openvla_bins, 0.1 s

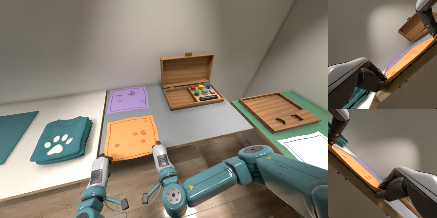R -33 182 550, -16 11 98, -18 -98 8, 0, tips 16 40 126, 22 50 126, 4 52 127. L -227 214 516, -16 11 98, 18 98 -8, 0, tips 15 -41 125, 22 -50 126, 3 -48 125. Base. Head -14 43. Camera 523, 0 -73 -69

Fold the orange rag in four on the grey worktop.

127 120 128 119 130 126 0 128 128 128 128 128 128 128 128 128 127 121 128 119 130 126 1 128 128 128 128 128 128 128 128 128 128 128 128 128 128
